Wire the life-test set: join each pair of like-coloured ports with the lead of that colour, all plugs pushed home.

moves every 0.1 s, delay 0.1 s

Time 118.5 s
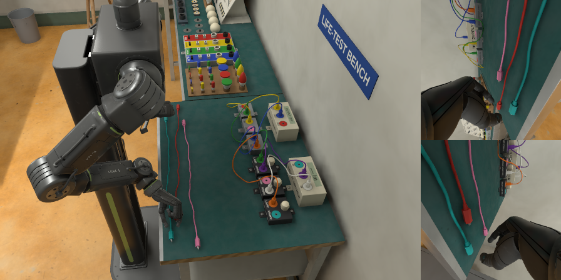C545 R466752401504567426600500506014t513521604i513558606m505537562r492534556l482533550e399675390 L452752538492567574401501489013t513479605i513443605m505464562r492466555l482467550e382674534

L496508503
R500503499
hold
hold
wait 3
R502500502 L503500500
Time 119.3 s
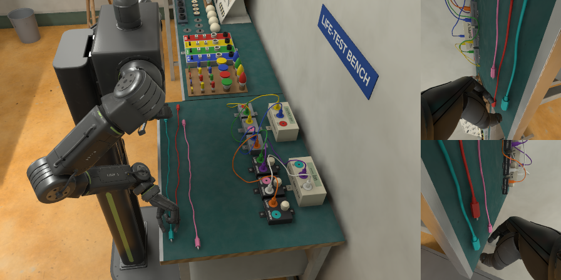C545 R465753400504567426600500506014t513521604i513558606m505537562r492534556l482533550e399675390 L450754539492567574401500489013t513479605i513443605m505464562r492466555l482467550e382675535

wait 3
R501500500
hold
R501501500 L501501501
R501507501500496503500 L501508501500501503500
R501514501500493505500 L502515501499503506500
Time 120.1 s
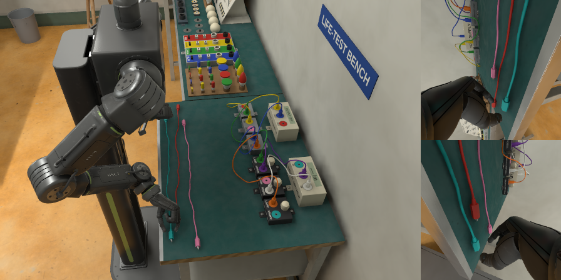C545 R466754400504567426600500506014t513521604i513558606m505537562r492534556l482533550e400676390 L451754539492567574401500489013t513479605i513443605m505464562r492466555l482467550e383675535

R501517501499493505500 L502518500
R501516501t500502500i500497500 L502516500t500495500i500502500
R501512501500498502500t500505500i500494500 L501511500t500493500i500505500
R501508500 L501507500t500493499
Rt500504500i501494500 Lt500493499i500505500
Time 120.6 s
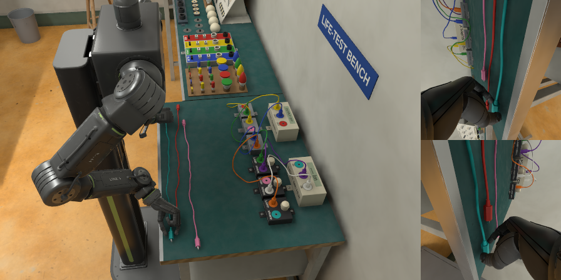C545 R466760401506566425599506513009t513524604i513554606m505537562r492534556l482533550e402678389 L451760539490567574400495492007t513474605i513445606m505464562r492466555l482467550e385678534

Rt500504500i501494500 Lt500494500i501506500
Ri501493500 Lt500500499i500502500
Rt500503499i501494498 Lt501493497i502511496m500500499r500500499
Rt501512496i503486494m500500498r500500498l501500498 Lt502484493i503519492m500500498r500500497l500500498
Rt502520492i504478490m500500497 Lt503478491i505525489m501500497l501500498
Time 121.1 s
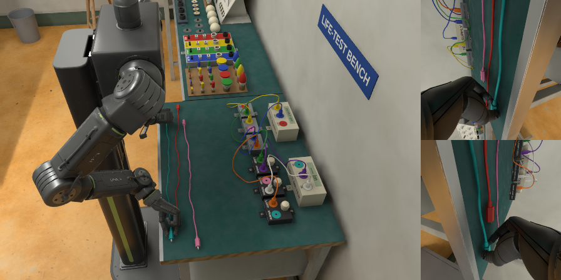C545 R466760401506567426599506513005t513526605i513551606m505537562r492534556l482533550e402678389 L452760539491567574400496492003t513471604i513447606m505464562r492466555l482467550e385678534

Rt503522491i505476488r500500497
Ri505475489m500500497l501500498 Lt502481492i504523490m500500497r500500498l501499498
Rt502520492r500500498 Lm500500497r500500498l500500498
R500498500i505476489m500500497r500500498l501500498 L500499499r499500498l500500498
R501494500501501500500r500500498l500500498 L501496498i504524489m500500497r499500498l500500498
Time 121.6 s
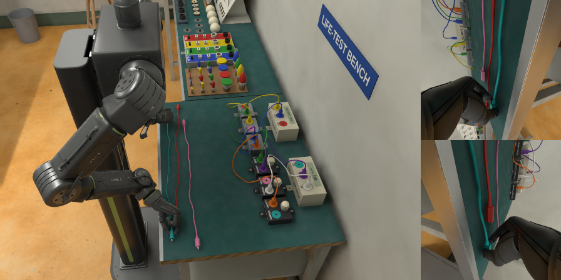C545 R466760401506567426599506513002t513529604i513550606m506537558r492534552l483533547e402678389 L452760539491566574400496492000t513468603i514447606m505464557r492466551l482467546e385678534

R506488500505503501500 L505491496494500501500
R511483501510505501500t501515495i503482493m500500498r500500498l500500498 L510485495489499500500t502483493i502522491m500500497r500499498l500500498
R520479502514507501500t500508497i502489496m500500498r500500498 L520480491484499498500t501489496i502514495r500499498l500499498
R528476503517508501500m500500498r500500498l500501498 L528477486482499498500t500492498i501510497m500499498r500499498
R534475504518508500500m500500498r500501498 L538474480482499497500r500499498
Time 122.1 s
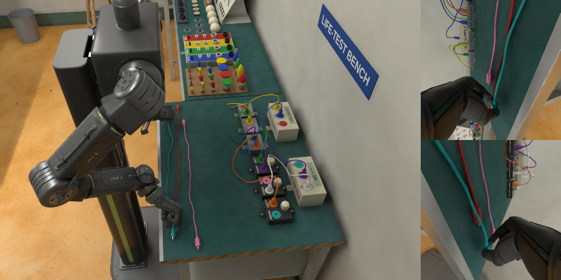C545 R469755401502574432599506509003t514528604i513549605m506537555r492533550l482533545e401676387 L454756537490574566401495491001t513470604i515449605m506464554r491465549l482466544e384676536

R536476504518508500500t500511497i502490497 L546473475482499497500t501490497l500499499e512515501
R537478504518508499500 L552473472482499497500r500499499
R537480504518508499500e518510487 L554474471482499497500
R537481504519508499500e520511487 L555476470481499497500t501487495i502512496
R538482504519508498500e522512488 L555478470481499497500t501485494i503514495
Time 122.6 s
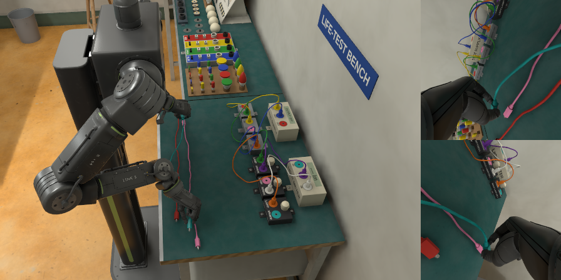C545 R485745403495590457600504496004t513527604i514549606m506537553r492534548l482534543e407679381 L476744524492591542401496490003t513471604i513449605m506463553r492464547l482465542e391686534

R538483504519509498500e522513490 L555479470481500497500t501483493i503516494
R538483504518508497500 L555479470481500497500t501481492i503519492
R538484504518508497500 L555480471481500497500t502479491i503521491
R538484504519508497500 L555481471481499497500i504522490
R537485504519508496500 L555482470481499497500t502479491
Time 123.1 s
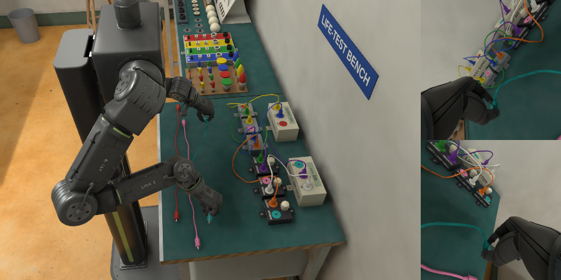C545 R502738405495599485599503485004t513527604i514549606m506537553r492534548l482534543e417684377 L499735509495599515400497491001t513470604i513449605m506463553r492464547l482465542e410701526

R537485504519508496500 L555483470481499497500
R537485504518508495500 L555483470481500497500
R537486504518509495500 L555484471481500497500e555513483
R537486504518508494500 L555485470481499497500e558510496
R536487505518508494500 L555486470481499497500e560507511
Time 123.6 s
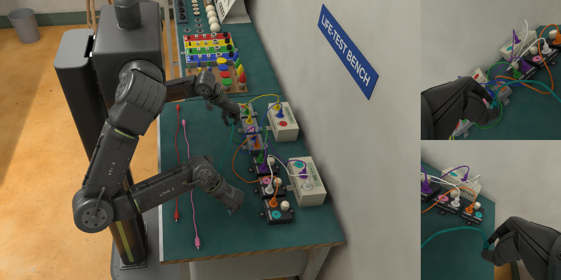C545 R516732407500599510597502475004t513527604i514549606m506537553r492534548l482534543e425689377 L521729496498599490400497491002t513470604i513449605m506463553r492464547l482465542e429707518

R537488505518508493500 L555487470481499497500e562503522
R536489505518508493500 L555489471481499497500e561499526
R537491505517508492500 L555491471481499497500e560494526
R537494505517508492500t501510497m500501499r500501499l500501500 L555493471481499496500e558490524
R536502505517508492500t501511496i501488495 L555498471481499496500e555485521
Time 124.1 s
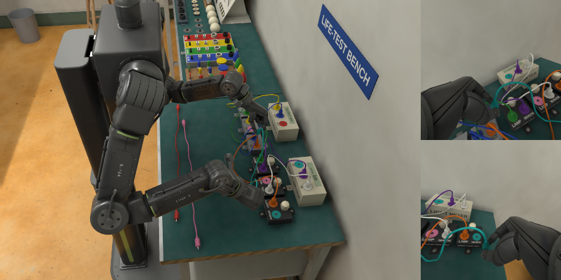C545 R533728410513593536593501464004t513527604i514549606m506537553r492534548l482534543e434695379 L545723481502593463400498491002t513470604i513449605m506463553r492464547l482465542e456708525

R533511505517508491500t502514495i502486494 L555503471481499497500e553482517
R528521505516508491500t502516494i503484493r499501500 L554512472482499497500e551479513
R523528504515507492500t502519493i503483493 L551521473483499497500e548478507
R517534503510505494500t502521492i503481492 L542527479487498497500e538481498
R514536503t502523491i502479490 L532529485
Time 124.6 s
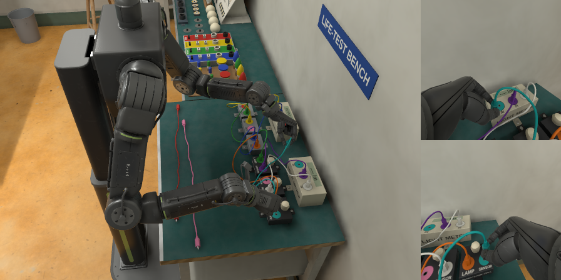C545 R548733412528579555589500454004t514527604i515548605m506538552r491535547l482535543e440700386 L569725466505579439400499491002t513470604i513449605m506463553r492464547l482465542e480701531

R509532503 L520527490
R506525502 L512523494
R502515501 L505515498
Rt501516494i502484493r500501499l500501499 L501508500
Rt501509497i501490497 Lt501484494i503516494
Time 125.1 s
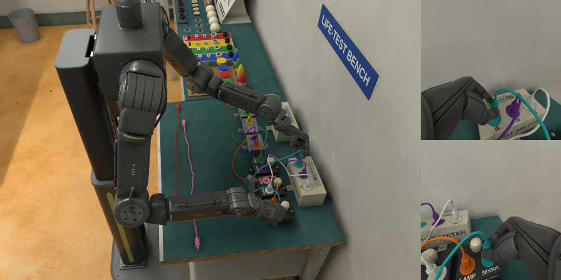C545 R553746413532575558587500452003t514528604i514549605m506538552r491536547l482535543e444702389 L579735460507575434401500490002t513470604i513449605m506463553r492464547l482465542e488696526

Lt500491497i502509497
hold
Rt500510497
hold
R498499501 L498499501
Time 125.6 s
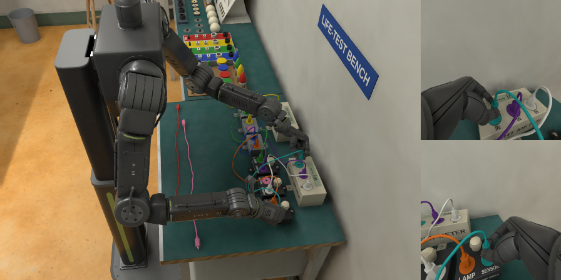C545 R553746413532575557587500451004t514527604i514549606m506538552r491536547l481536542e444703389 L579736461507575435401500489002t513471604i514449605m506463553r492464547l482465542e488696525

R497499501 L497498501
hold
hold
hold
R500501500 L499502501
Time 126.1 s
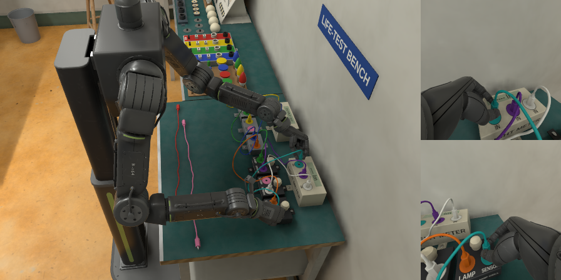C545 R553746413532576557587500451004t514527604i514549606m506538552r491536547l481536542e444702389 L579736461507575435401500489002t513471604i514449605m506463553r492464547l482465542e488697526

R501503499 L499504501
R501505500 L499506501
R500506500 L499506501
R499506500 L499506501
R498505500 L499505500
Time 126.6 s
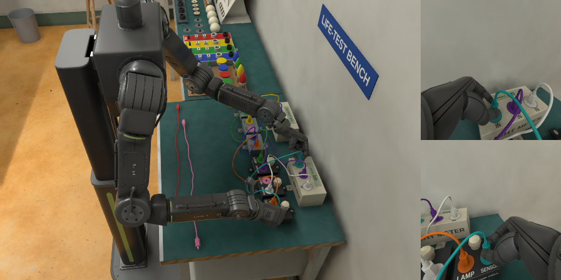C545 R553748413532575557587500451004t514527604i514549606m506538552r491536547l481536542e445703389 L579738461507575435401500489002t513471604i514449605m506463553r492464547l482465542e488696525

hold
Rt500513496i501488495 Lt501487496i501512496
R499502501t501515495i502485494 L499502501t501485494i501514495
Rt501517494i503483493 Lt501483493i502516494
Rt501520492i504482492 Lt501481492i503518493
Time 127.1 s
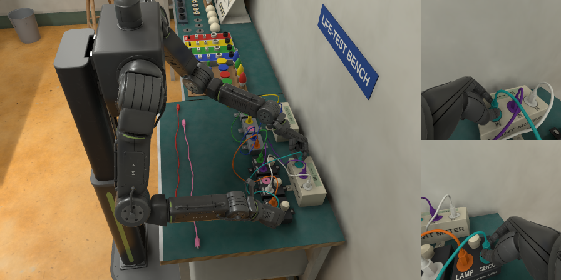C545 R553748412532575557587499451004t515528604i514549605m506538552r491536547l481536542e445703389 L579739461507575434401500489002t514470604i513449605m506463553r492464547l482465542e488696525

Rt500522491i502479490 Lt502479491i504521491
Rt500523490 Lt502479491i504522491
Rt502528487i506474486 Lt503473487i506527487
R499502501t502531483i506470482 L499502500t503469483i506530483
R499503501t502532483 L498503500
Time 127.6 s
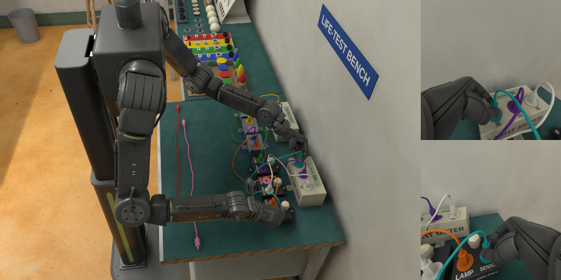C545 R553748412532575557587499451002t515529604i513548605m506538552r491536547l481536542e445703389 L579739461507575434401500489001t514469604i513449605m506463553r492464547l482465542e488696525

R499506501 L498505500i506530483
R498509501i507469481 L498507500
R498511502 L498509500
R498511502 L499510499
R498510502
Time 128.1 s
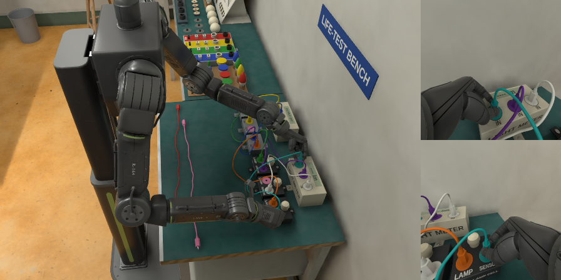C545 R553750412533575557587499451002t517529604i513549605m506538552r491536547l481536542e445703389 L579740461508575434401501489000t514469604i514449605m506463553r492464547l482465542e488696525

hold
hold
R499503502 L498506500
R499500502t500524489i505475487 L498507500
R499499502t500509497i502491497
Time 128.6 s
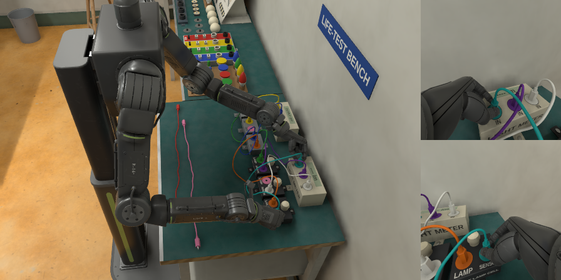C545 R553750412533575557587499451002t517529604i513548605m506538552r491536547l481536542e446703389 L579741461508575434401501489000t514469604i514449605m506463553r492464547l482465542e488696524

R499499502t500499500i500501500
R499499502 L498503500
R499498501t500498500i499501500 L498500500t501477489i504525488
R497495498t500498500i499501500 L498500500t500492497i501509497
R495489494t500495500i500504500m500500501r500499501l500499501 L498499500t500501500i500499500
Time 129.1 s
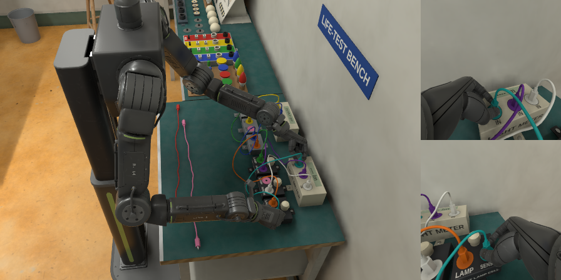C545 R553750413532576557587500451006t516526604i513552606m506538552r491536547l481536542e445703389 L579740461507575434401500489001t514469604i514449605m506463553r492464547l482465542e488696525

R492481491t498496500i500505499m500497503l500499502
R490475489499499500500t497497500i500503499m500499504r500498505l500499503 L498499501t500501500i500499500
R489470490495497499500i500502500m500499507r500499504l501498505 L498495504t500502500i500499500
R488468493490494498500m499501506r500500505l501499503 L497490508t500504500i500497500
R488467496485493497500m500500504r500500504 L495482513t500503500
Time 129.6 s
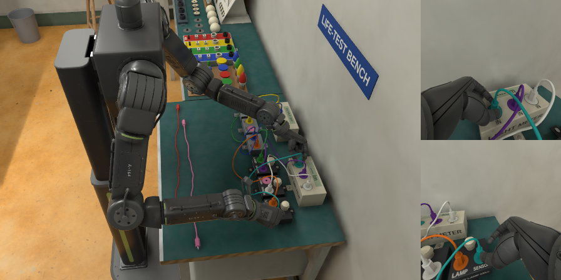C545 R549740408531578554589497454012t514523604i513556605m506536559r491534552l482533547e440699384 L578739461507575435401500489006t514472604i514445606m506463553r492464547l482465542e487697526

R487467498482492496500t499500500m500500502r500499504l500500501 L492475518501500500500
R483470501481492497500m500500502l500500501 L486465524505501498500t500503500i500501500m500501503r500500501l500500501
R479473503480492498500 L479457528510501495500t499503501i499501500m500501506r500502505l500502504
R474480506479493498500l500500501 L468461532516501492500m500501507r500501504l500501503
R470487508479495499500l500500501 L458470535519500491500m500500505l501502505e470507536
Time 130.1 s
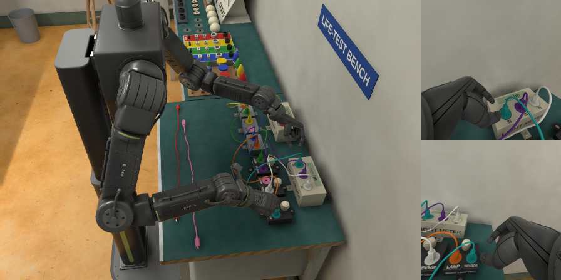C545 R541728407529590533593482468012t513522604i513557605m505537562r491533555l482533548e434696381 L572725472511581443401506490010t514477605i513444605m506464558r492465550l481466545e481699536

R467495510478496500500 L450484537522499491500m500500502r500502503l501500503
R467500510478496500500e475497514 L447492537522498492500t499500500m500500502r500502503l500500502
R467504510478497501500l501500501e474496516 L446499537523498493500l500500501
R467507509478497502500 L446503536523498495500r500500502l500500501
R467508509478498503500 L445507535524497496500m500499501
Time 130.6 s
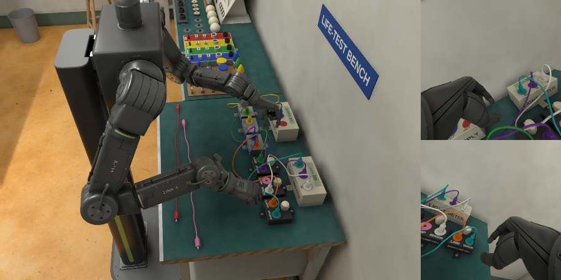C545 R529728410527596507594475479012t513522604i513557605m505537562r491533555l482533549e425695386 L553721487522592469402520492010t513477605i513444605m506464561r492467554l482467548e468702548

R468509508478498503500 L446509535524496497500l500500501
R468509508479499504500l500499500 L446510535524495498500r500499501
R468510507479499505500 L446511535524495500500e456496515
R468510507479499506500e481493516 L447512535524495501500e448499504
R468511506478499506500e487492506 L448513535524495503500e440500493
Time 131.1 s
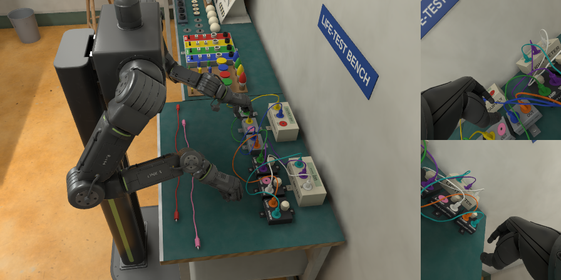C545 R515732413521595476596476489012t513522604i513557605m505537562r491533556l482533550e414693397 L531725504527596503404527494011t512477605i513444605m506463562r492466555l482467549e449701558

R468511506479499507500e492493499 L449515535525495504500e434499484
R468512505479499507500e495495498 L449515535525495506500e433495479
R468512505479499508500e494496503 L449516535524495507500e434491476
R469512505480499509500t500499501i500501500 L449517536524495508500t500502500i500498500e436486474
R470512506480499510500 L450518537523496509500e439482472
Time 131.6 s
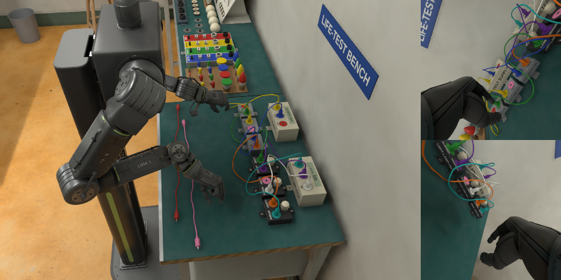C545 R499737415511583445599485498012t513522604i513557605m505537562r491533556l482532550e409689399 L507732522518589541402522496011t512477605i513444605m506463562r492466555l482467550e417698551

R470513506481499510500t500499500 L450519537523497511500e443479469
R470513505482499510500 L450520537522497513500e449477469
R469513504484499509500 L450521537522498513500e460476481
R469513503 L451521537520499513500
R470514504495500503500 L451522537517499512500
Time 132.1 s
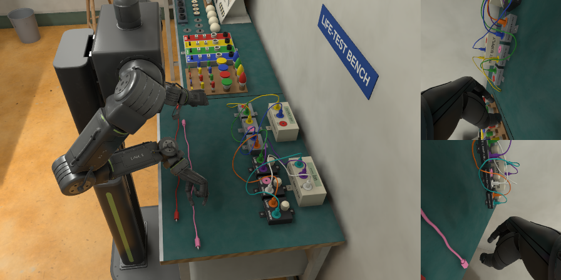C545 R487741416502568427600498501013t513521604i513557605m505537562r491533556l482532550e406688404 L487738538504576565400508497014t512479605i513442605m506463562r492466555l482467550e399690542

R470515503 L452523538e480472521
R470516503 L453524537e485470529
R471517502 L459523532502500502500e490473528
R474518502 L467522526
R480519501 L478520517
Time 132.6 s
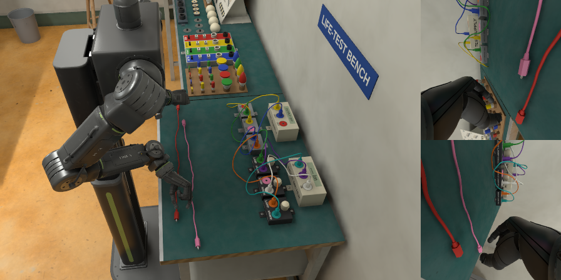C545 R473749418501566425600500501013t513521604i513557605m505537562r491533556l482532550e401683404 L466749555498567574400500497014t512479605i513442605m506463562r492466555l482467550e390676553

R487518501 L487517511
R494512500 L494511505
R498506500
hold
hold
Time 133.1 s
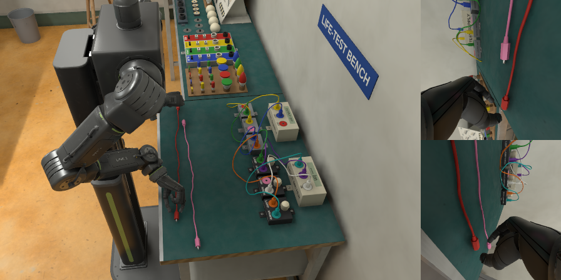C545 R469753418501567425600500501013t513521604i513557605m505537562r491533556l482532550e401683404 L463754558498567574400500497014t512479605i513442605m506463562r492466555l482467550e390675554

L501500499
hold
hold
R502500499 L502500499
R503501499 L503500498
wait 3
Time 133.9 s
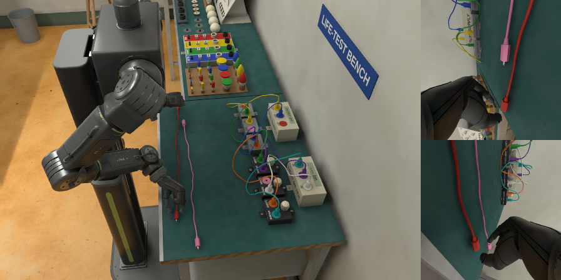C545 R469754418501567425600500501013t513521604i513557605m505537562r491533556l482532550e401683404 L463754558497567574400500497014t512479605i513442605m506463562r492466555l482467550e390676553

R501508501500497504500 L502508500500501503500
R501515502500494506500 L503515500500502506500
R501518502500495506500 L503518500500502506500
R501516501t500502500i500497500 L502516500t500496500i500503500
R501511501t500505500i500495500 L501511500t500494500i500505500
R501507500 L501507500t500494500i500505500
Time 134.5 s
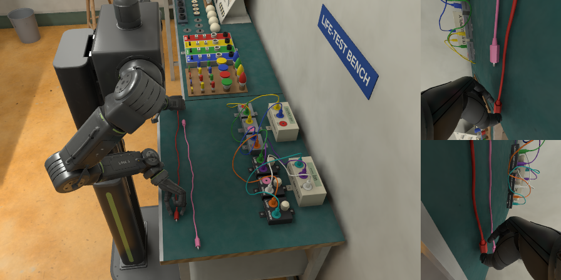C545 R470759419501566425600506506012t513522604i513556605m505537562r491533556l482532550e403686405 L464760558495566575400494499011t512477605i513444606m506463562r492466555l482467550e393679553

Rt500504500i500495500 Lt500494500i500506500
Rt500503500i500494500 Lt500495500i501506500
Rt500503500 Li501507500
Rt500499500i501493499 L499503500499500501500t501494498i501508498
Rt500505499i501492498 Lt502485494i503516494m500500498r500500498l501500499
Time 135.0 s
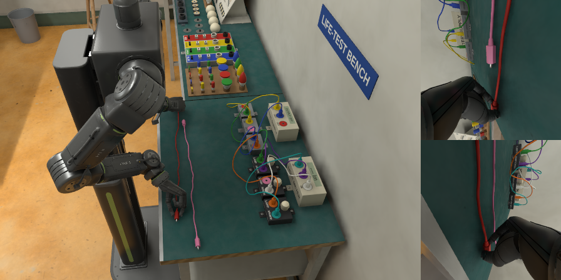C545 R470760419501567425600505506006t513526604i513552606m505537562r491533556l482532550e403686405 L464760558496566575400495499005t512472605i513447607m506463562r492466555l482467550e393680552

Rt501514496i503484494m500500498r500500498l500501498 Lt503477490i505524489m500500497l501500498
Rt503523491i505476489m500500497l501500498 L499503500t503477490i505525488r500500497
R499502499t503522491i505475488r500500497 Li505526488m500500497l501500498
R499500500t503523490i505475488m500500497l501500498 L499501500r500500498l500500498
R500497501t503522491r500500498 L499498500t502479491m500500497r500500498
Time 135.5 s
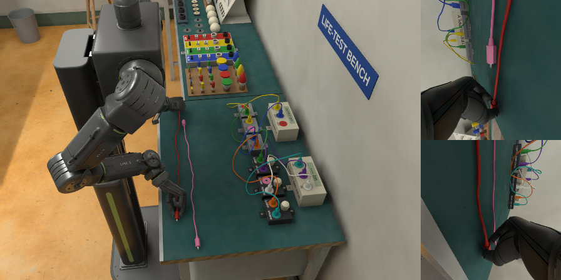C545 R470760419501567425600505506002t512529604i513550606m505537560r492533554l482533548e403686405 L464760558496567575400495499001t513469604i513448606m506463559r492466553l482467547e393680552

R502492502503500501500m500500497r500500498l500500498 L502492500497499501500r500500498l500500498
R506486505508500501500t502520492i504478490r500500498l500500498 L506486500493496500500
R512481509513500501500t501514495i503485494m500500497r500500498 L514480501488494499500t501484494i503520492m500500498r500500498l500499498
R520477515517500500500t501510496i502489496r500500498l500501498e500496490 L521476501484491498500t500491497i502513496m500500498r500500498
R529474522519500500500m500500498r500501498e510506487 L528474501481490498500t500490497m500500498r500500498l500499498e508495519
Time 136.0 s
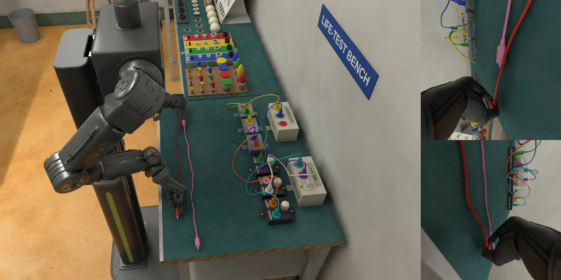C545 R471756421500572431600506507003t513528604i514549606m505537556r492533551l482533545e402684403 L466756558493572569400494496001t513470604i513449606m506463556r492466550l482466545e392678554

R537472530520500501500m500500498e517515493 L531474501480490497500m500500498r500499498e512498521
R543471536521501501500m500501498r500501499l500501499e521521506 L533475501480490496500i502512496m500499498l500499499e514500520
R546472540521500501500e522524517 L534477501480490495500e515502518
R547473541521500501500e526526524 L535478501480490495500e517504516
R547474542520500501500t501513496i502488496r500501499e530527528 L534480501480490494500t501487496r499499499e518505515
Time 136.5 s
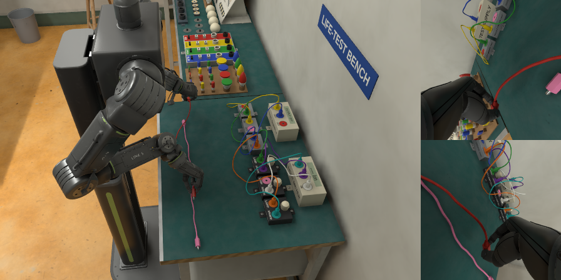C545 R487745434499589455600505507004t513527604i514549605m505538553r492534549l482535543e408690403 L478746557488589544402495482003t513472605i513450606m506462553r492466548l482465543e397677562

R547476541520500501500t501516495i502486495 L535480501481490494500
R548477541521500501500t501518494i502484493 L535481501481490493500
R548478541521500501500t502520493i503481492r500501499 L534482501481490493500
R548479542521500501500t502521492i504479491e548522528 L534483501481490492500
R548481542521500501500t502524490i504477489e555520519 L534483500481490491500
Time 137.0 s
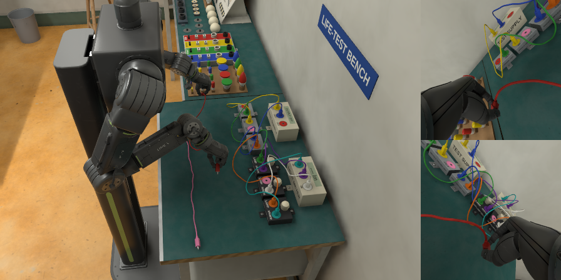C545 R509734455498599487600504508003t514528604i513549605m505538553r492535547l482535543e427703419 L495737557492599512406497467003t513471605i513450606m506462553r491465547l482465543e406680568

R548482541521500501500i505477489e562518510 L534483500481490491500
R549483541521500501500e564514506 L534484500482490490500
R549484541521500501500t502523490e563509505 L534485500482490490500
R548485541521500501500e564504502 L534486500482490489500
R548487541521500501500e565499497 L534487500482490489500
